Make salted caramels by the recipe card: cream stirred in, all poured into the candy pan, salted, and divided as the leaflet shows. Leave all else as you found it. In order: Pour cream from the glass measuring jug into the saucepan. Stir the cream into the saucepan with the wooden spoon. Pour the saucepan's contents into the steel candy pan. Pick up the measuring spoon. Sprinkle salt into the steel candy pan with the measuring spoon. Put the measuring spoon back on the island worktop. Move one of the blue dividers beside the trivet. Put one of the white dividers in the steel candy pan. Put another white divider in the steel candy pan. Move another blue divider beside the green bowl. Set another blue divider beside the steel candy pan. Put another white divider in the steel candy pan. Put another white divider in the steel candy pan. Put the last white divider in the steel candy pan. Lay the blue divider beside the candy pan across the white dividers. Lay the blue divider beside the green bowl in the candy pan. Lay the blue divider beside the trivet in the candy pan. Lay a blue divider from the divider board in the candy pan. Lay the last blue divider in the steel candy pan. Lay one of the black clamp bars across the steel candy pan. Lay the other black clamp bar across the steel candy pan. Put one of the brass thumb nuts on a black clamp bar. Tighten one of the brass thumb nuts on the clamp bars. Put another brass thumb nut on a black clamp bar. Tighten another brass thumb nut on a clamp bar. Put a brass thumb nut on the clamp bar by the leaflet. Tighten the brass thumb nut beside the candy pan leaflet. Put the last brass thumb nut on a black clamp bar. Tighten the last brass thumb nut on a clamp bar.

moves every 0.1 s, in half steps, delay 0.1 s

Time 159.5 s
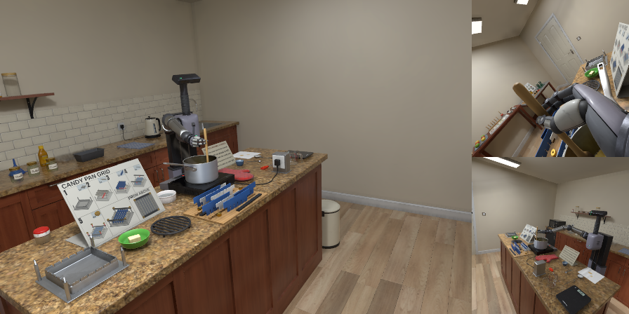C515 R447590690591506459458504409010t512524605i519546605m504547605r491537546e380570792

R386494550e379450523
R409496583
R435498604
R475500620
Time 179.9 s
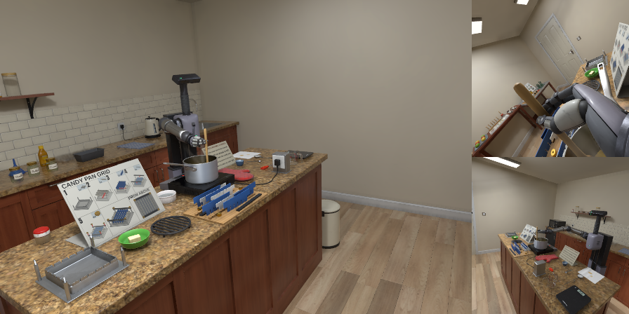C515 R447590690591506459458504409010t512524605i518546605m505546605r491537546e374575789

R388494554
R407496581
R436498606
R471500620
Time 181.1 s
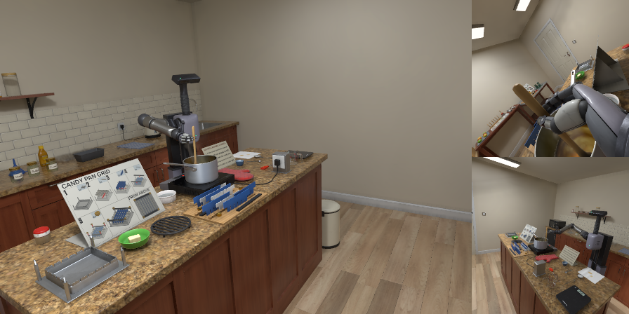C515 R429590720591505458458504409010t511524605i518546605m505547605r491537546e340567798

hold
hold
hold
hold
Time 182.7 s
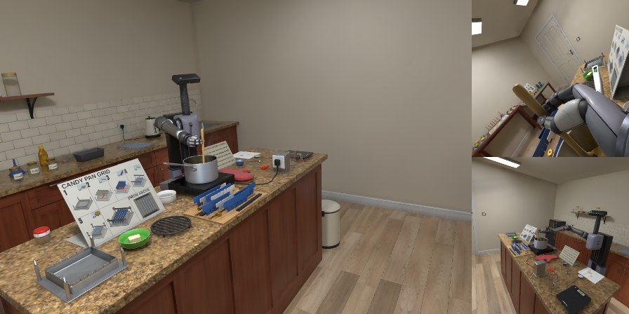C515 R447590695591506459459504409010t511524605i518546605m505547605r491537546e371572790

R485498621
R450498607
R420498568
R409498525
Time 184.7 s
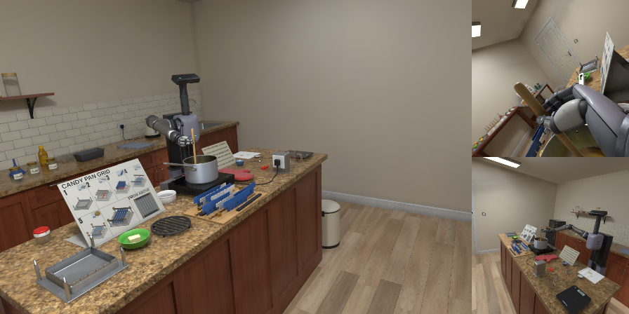C515 R432590695591505459458504409010t513523605i520546605m504546605r491537546e358571791

R590496560t503529488i497492496
R566496598
R520496617t506528489i497489495
R477498618
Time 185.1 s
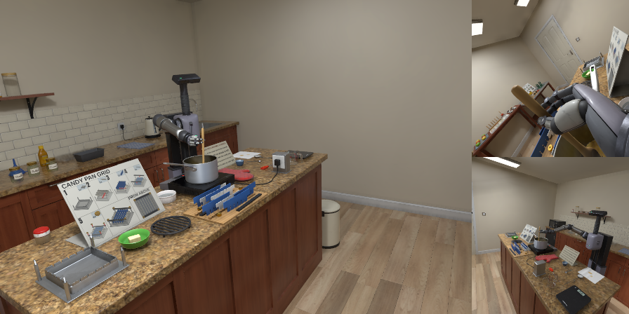C515 R446590701591506459458504409010t510524604i521546605m504548605r491537546e366568791

R433498598
R404498568
R391498521i497487494
R394498475
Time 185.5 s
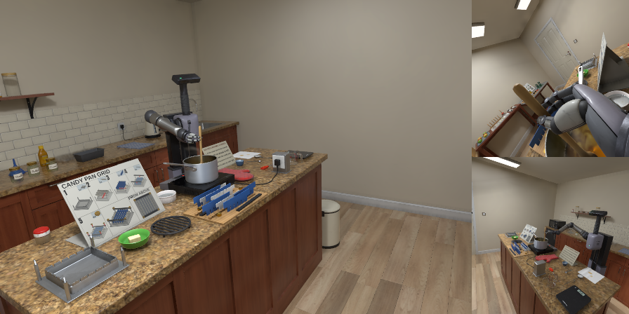C515 R437590718591506458458504409010t511524604i520547605m504547605r491537546e350562796

R423500425
R459500395
R508498384i498486493
R550498393
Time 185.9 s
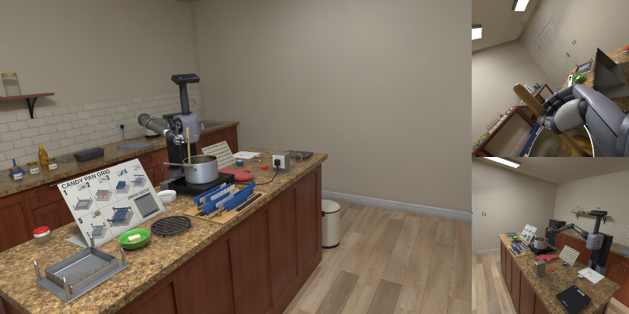C515 R422590708591505459458504409010t511524604i519547605m503547605r491537546e342568797

R584498414i497487494
R607500439i496490496m501488494
R622498473
R628498506
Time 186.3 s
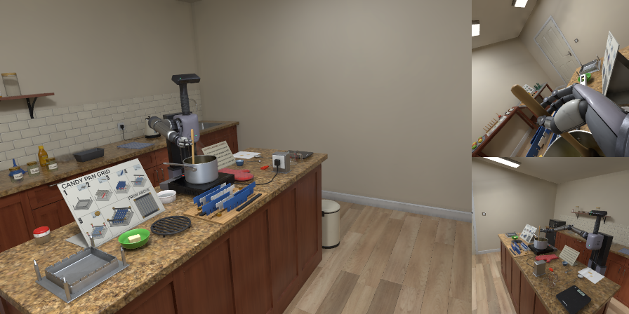C515 R433590691591506459459504409010t511524605i522546605m505547605r491537546e362573790

R618496547t505528489i495489495m498485492
R594496580
R549496608
R503498619i497486494m501489494
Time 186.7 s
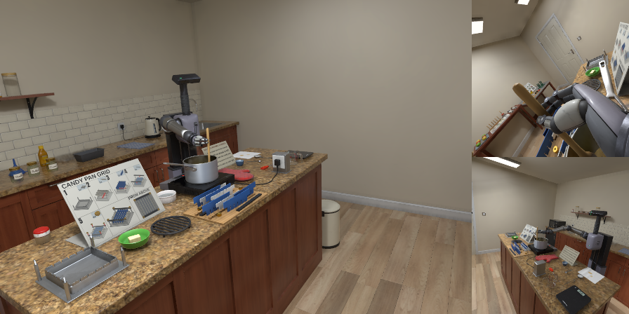C515 R455590696591505459459504409010t513524605i520547605m504546605r491537546e378571791

R458498614i497485493m501491495
R425498599t503528489m500489495
R402498574m499486493
R394498551i499483492m500487493
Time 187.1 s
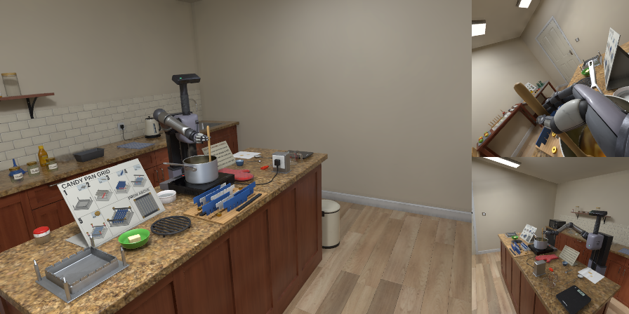C515 R450590715590506458458503410010t512525605i517547605m504547605r491537546e365560795

R425498528m502489494
R464498514i499485493m503491495
R493498505i496490496m500488494
Rt505529488i495493497m499486492
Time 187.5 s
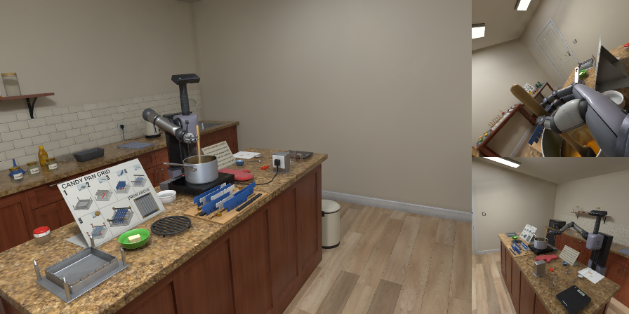C515 R435590722591505458458504409010t512523605i523544604m505547605r491537546e350559798

hold
Ri496488495
hold
R500498502
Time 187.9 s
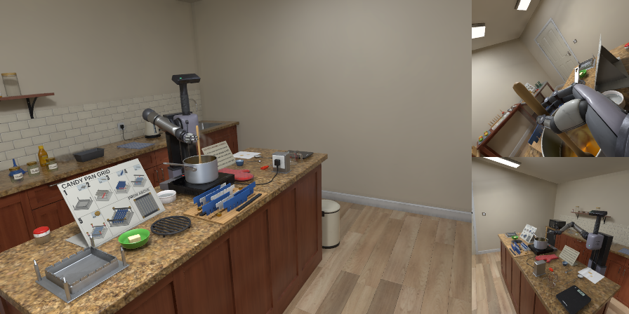C515 R435590721591506458458504409010t513524605i521547605m506547605r491537546e349559798

R500498502
hold
hold
R500498504
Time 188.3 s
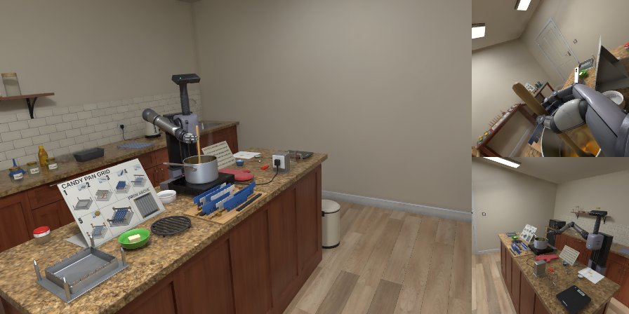C515 R435590721591506458458504409010t513524605i521547605m506547605r491537546e349559798

hold
hold
R459498486
R421498465
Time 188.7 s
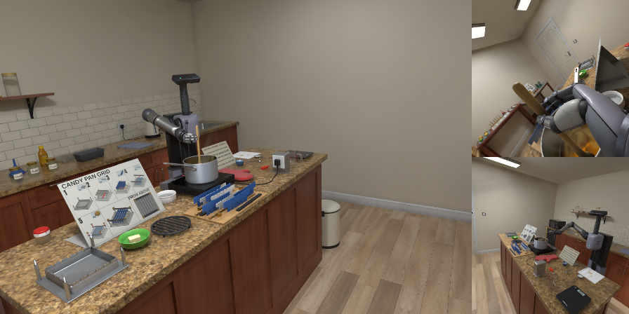C515 R435590721591506458458504409010t513524605i521547605m506547605r491537546e349559798

R411498430
R434498404
R486498388
R532498387
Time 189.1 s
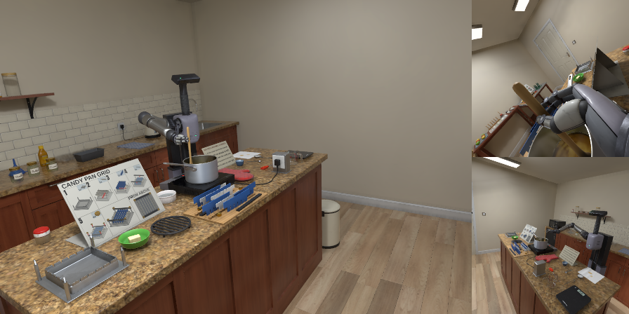C515 R422590711591505459458504409010t513524605i521547605m506547605r491537546e342565798

R573498403
R598500426
R617498458
R626498489
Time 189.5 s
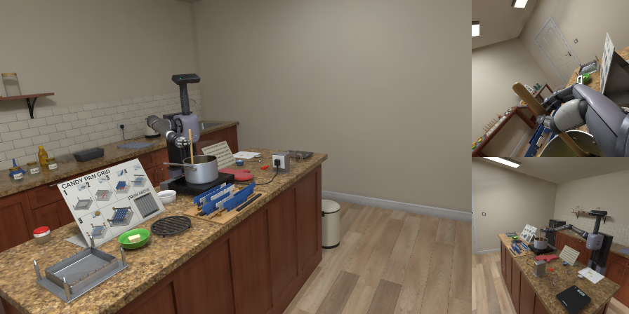C515 R431590692591506459459504409010t513524605i521547605m506547605r491537546e360571791

R621496533t504527489i496486494
R599496569
R538494595
R475496600t504528489i494488495m498486492
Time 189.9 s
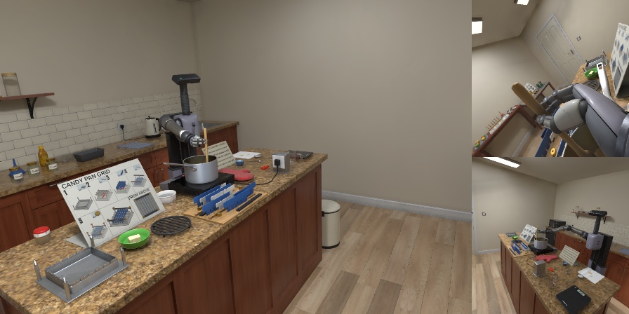C515 R452590694591506459459504409010t514524605i523546605m506547605r491537546e377570791

R423498582
R399498558
R391498525i496485493
R392498495
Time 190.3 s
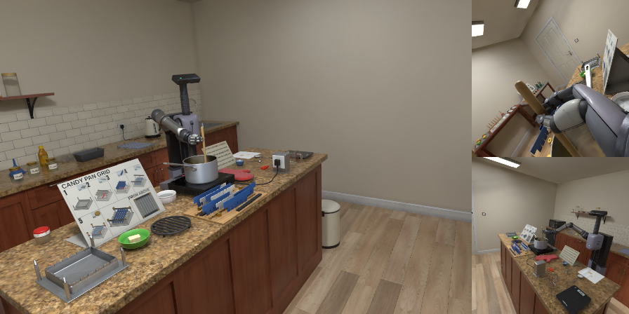C515 R442590709590506458458504410010t515524605i520547606m506546605r491537546e362561795

R408498458t501528489i498482492
R435498433t499528489i501481491m499490495
R497500437t497528488i499482491
R556500466i497487494m498489494
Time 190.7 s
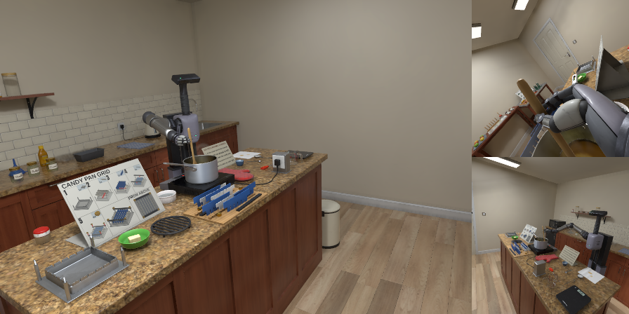C515 R425590703591505459458504409010t517523605i520546605m507545604r491537546e349565795

R593498516t500530488i497489495m496487492
R590496558
R559496591
R519496605
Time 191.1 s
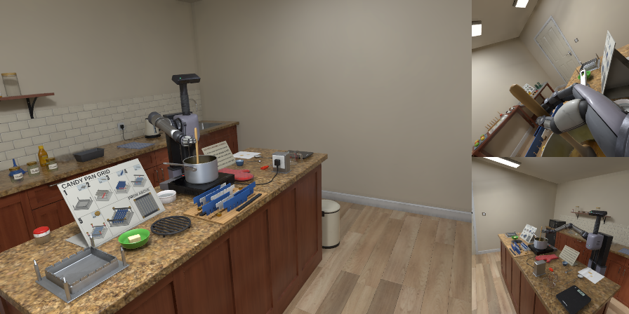C515 R437590702591506459459504409010t512523605i520545605m507546605r491537546e360564793

R472498594t504530488
R440498568
R447498504
R478498445
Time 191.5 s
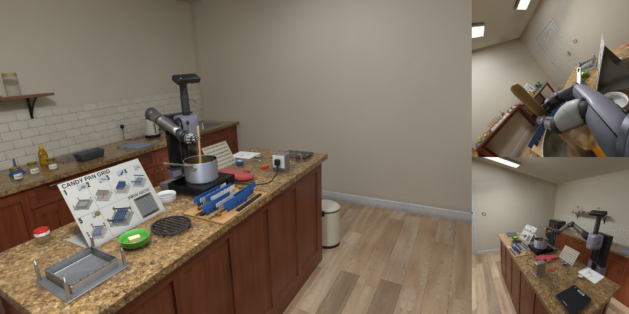C515 R435590718591506458458504409010t513523605i520545605m507546605r491537546e352558798

R525500414
R561500414
R588498429
R598496452
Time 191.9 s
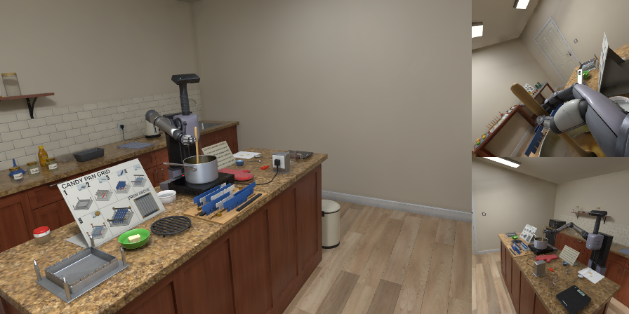C515 R436590706591506459458504409010t513523605i520545605m507546604r491537546e358562795

R598498504
R581498555
R523496587
R460494590e435448523
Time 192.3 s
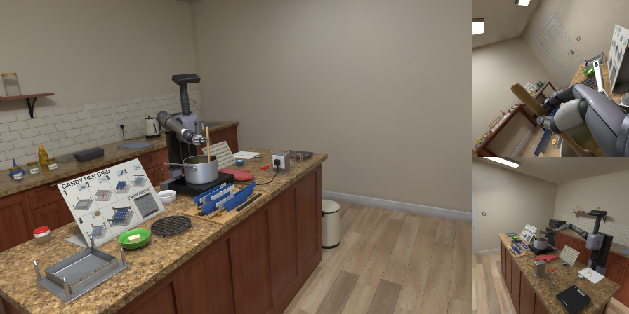C515 R453591704591506459459504409010t513523605i520545605m507546604r491537546e374564793

R408496573
R386498550
R379500519
R382500492
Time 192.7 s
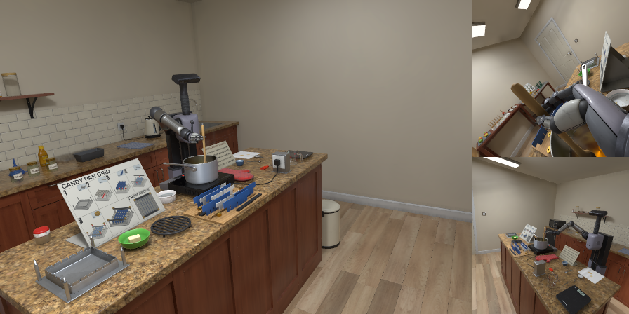C515 R441590717591506458458504409010t513523605i520545605m507546604r491537546e359556797

R401498451
R428498416
R477500393
R524500388
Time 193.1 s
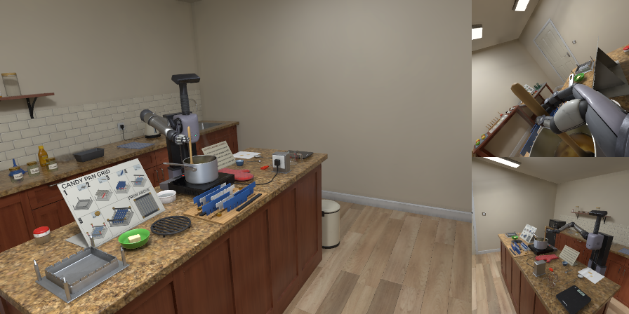C515 R423590710591505459458504409010t513523605i520545605m507546604r491537546e345562798

R568498405
R596498426
R617498458
R626498489
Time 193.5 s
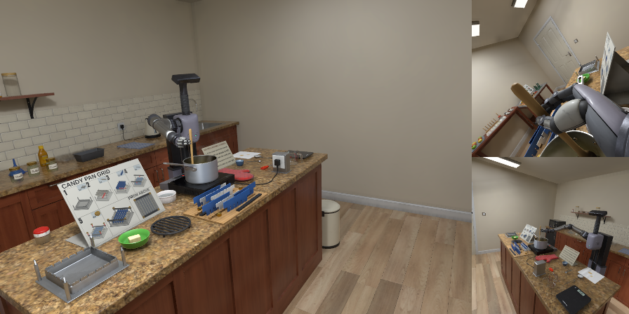C515 R431590692591506459459503409010t513523605i520545605m507546604r491537546e361569791

R624496529
R610496564m497487493
R570496598
R526496617
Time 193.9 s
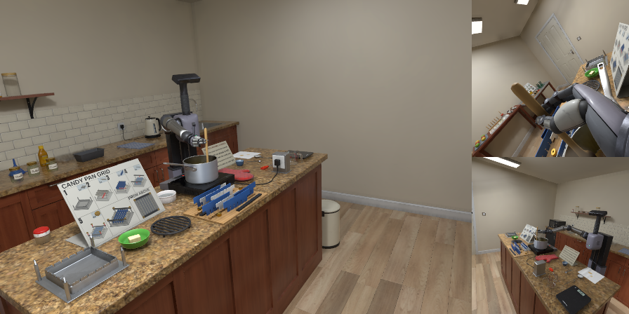C515 R452590694591506459459504409010t513523605i520545605m507546604r491537546e380570792

R475498618
R440498608e416432529
R411498585
R401498562
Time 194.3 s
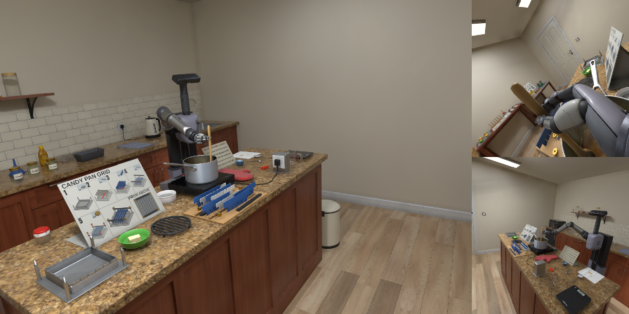C515 R451590713591506458458504409010t513523605i520545605m508546604r491537546e372556797

R428498539
R466498518
R493498507
hold
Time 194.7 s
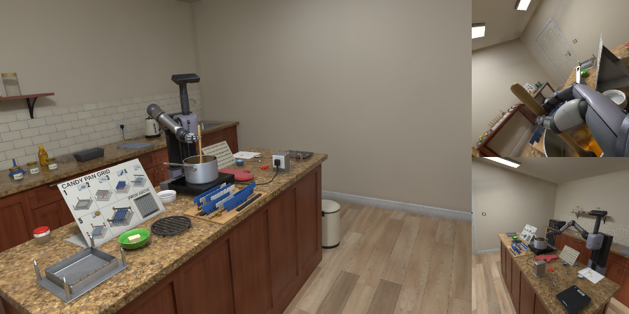C515 R437590721591505458458504409010t513523605i520545605m508546604r491537546e358552800

hold
hold
hold
hold
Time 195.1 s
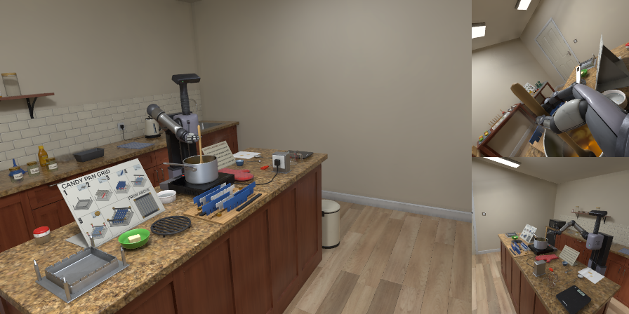C515 R437590721591506458458504409010t513523605i520545605m508546604r491537546e357552800

R458498494
R418498479
R401498447
R418498417
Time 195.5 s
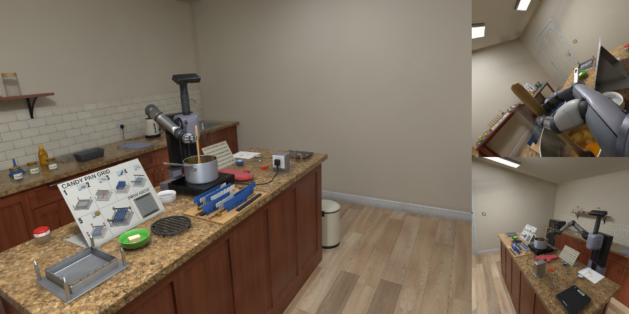C515 R431590720591506458458504409010t513523605i520545605m508546604r491537546e351554801

R463500393
R510498384t504530487i498490495m496486492
R555498395
R585498417
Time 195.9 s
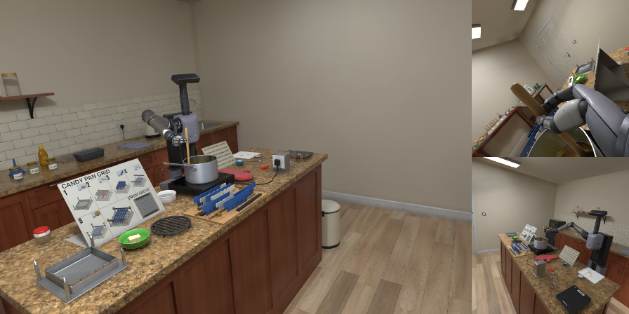C515 R422590702591506459459504409010t514523605i520545605m507546604r491537546e350562796

R609498455
R623498493t502529488m497487492
R620496541
R602496577
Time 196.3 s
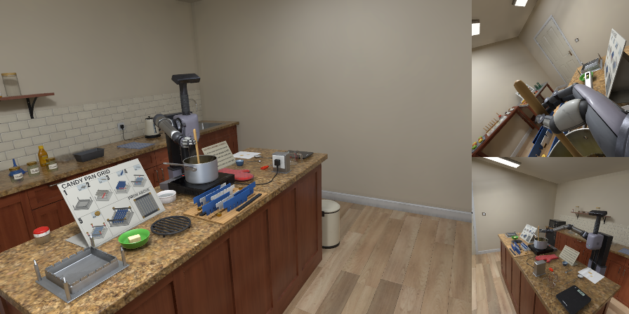C515 R439590691591506459459504409010t515524605i520546605m507546605r491537546e370569791

R561496607
R518498619e484422537
R472498614
R440498594
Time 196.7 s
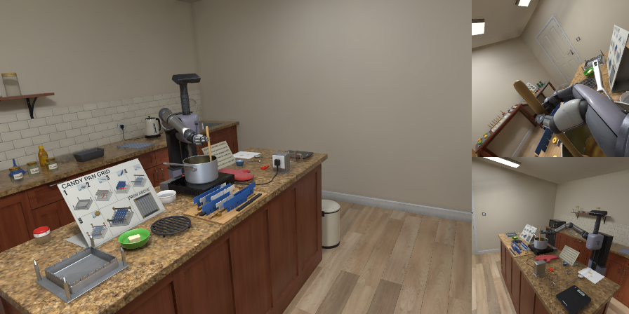C515 R452590707591505458458504409010t515524605i521546605m508546604r491537546e376558796

R419498540
R420498481t500529488i497489496m496486492
R453498429
R496500405
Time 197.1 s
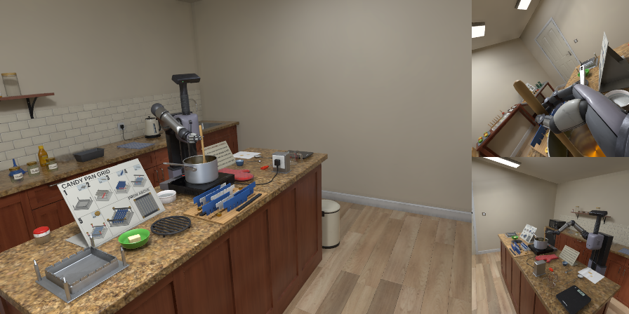C515 R439590716591505458458504409010t515524605i520547605m507546604r491537546e363552799

R538500404i498488494m498487493
R567498419
R588498451i497488495m500489495
R592498488i497490496m502493497
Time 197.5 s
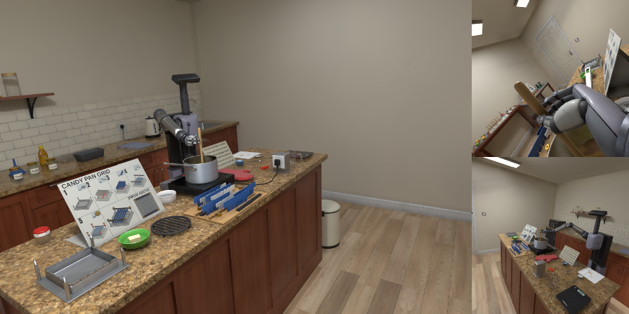C515 R443590699591506459458504409010t514524605i521547605m502546604r491537546e371562794

R547496531i497489496m502491496
R485496563t502527489i497487495m499487493
R427494563
R399496544
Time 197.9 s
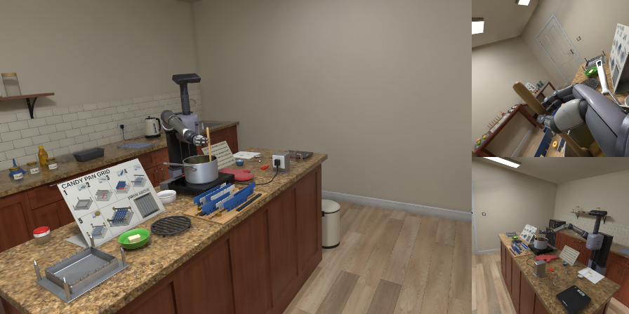C515 R452590700591506458458504409010t513525604i522548606m505549606r491537546e378562794

R392498509i496488495m502488494
R402500479
R440498443
R482498422m499485492
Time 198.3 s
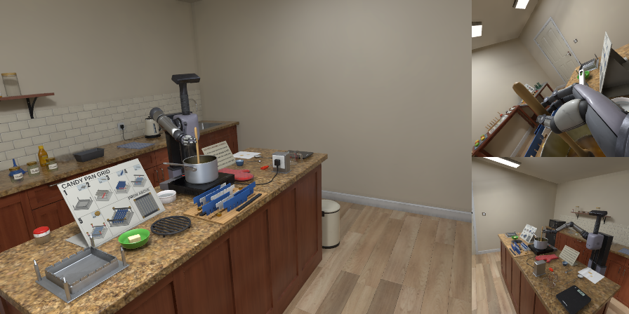C515 R433590704591505458458504409010t513525604i522547606m506548606r491537546e361559796

R540500444
R581500491
R597496549i496487494m502489494e573468514
R581496589e549442529
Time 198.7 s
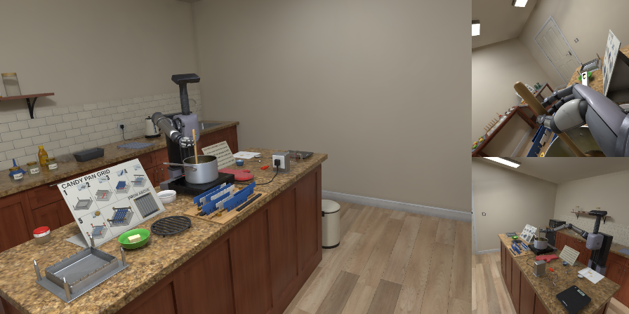C515 R436590694591506459459504409010t513525605i522547606m501547605r491537546e367565792

R536496612
R492496618m501487493
R443498601
R410498573
